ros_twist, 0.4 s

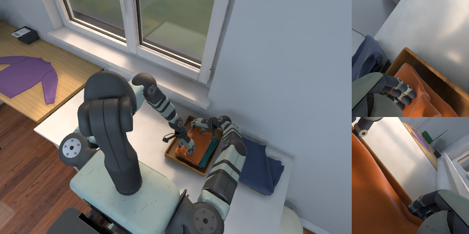R 587 -12 62, 3 14 -99, 1 99 14, 38, tips 13 15 105, 18 65 106, 3 65 105, -10 65 102. L 436 -6 65, 1 14 -99, 0 99 14, 37, tips 12 -14 104, 18 -64 105, 3 -65 105, -11 -65 102. Base. Camera -56 -163 1028, 55 25 -80, 50 -87 7

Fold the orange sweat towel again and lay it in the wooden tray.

right_twist: {linear: {x: 0.001, y: 0.002, z: 0.023}, angular: {x: -0.07, y: 0.00, z: 0.00}}
right_gripper: {position: 0.044}
right_thumb: {thumb_x: 0.000, thumb_y: -0.004, thumb_z: 0.000}
right_index: {index_x: 0.000, index_y: 0.003, index_z: 0.000}
right_middle: {middle_x: 0.000, middle_y: 0.003, middle_z: 0.000}
right_ring: {ring_x: 0.000, ring_y: 0.005, ring_z: 0.000}
left_twist: {linear: {x: -0.001, y: 0.002, z: 0.022}, angular: {x: -0.04, y: 0.01, z: 0.00}}
left_gripper: {position: 0.046}
left_thumb: {thumb_x: 0.000, thumb_y: 0.008, thumb_z: 0.000}
left_index: {index_x: 0.000, index_y: -0.009, index_z: 0.000}
left_middle: {middle_x: 0.000, middle_y: -0.008, middle_z: 0.000}
left_ring: {ring_x: 0.000, ring_y: -0.008, ring_z: 0.000}
cmd_vel: {linear: {x: 0.000, y: 0.000}, angular: {z: 0.000}}
